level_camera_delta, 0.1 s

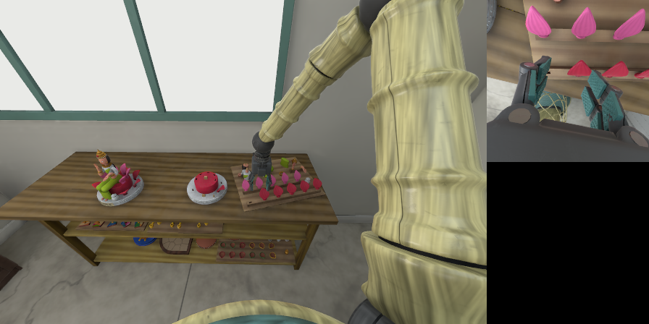R 76 588 582, 0 100 -3, 100 0 -2, 62. Base. Head -19 38. Camera 702, 0 61 79, 100 0 0

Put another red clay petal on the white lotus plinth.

R515501496500480499500
